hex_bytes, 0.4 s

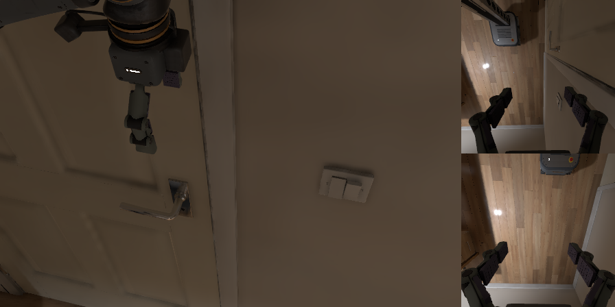R 21 897 -332, 0 100 0, 24 0 97, 106. L -100 545 439, 1 100 1, 24 -1 97, 95. Camera 2038, -2 82 57, 100 2 0

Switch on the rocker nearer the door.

8008008008008008000015BC884A8F62765779EBC7
